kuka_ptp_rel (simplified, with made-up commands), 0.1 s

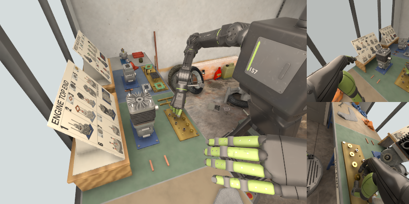R joints 12 71 -51 127 48 -36 4, 307 -209 12, -1 1 -100, 63 77 1, 16, tips 17 25 107, 17 68 108, 6 44 74, -10 40 66, -21 39 60. L joints 81 87 -64 123 112 -47 15, 411 230 359, 4 -51 -86, -88 38 -27, 96, tips 8 29 114, 22 -117 119, 4 -118 124, -14 -119 117, -38 -123 85. Torso joints 459. Base. Camera 610 320 623, -20 -73 -65, -95 30 -4

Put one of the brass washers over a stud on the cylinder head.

R: GRIP(15.3)
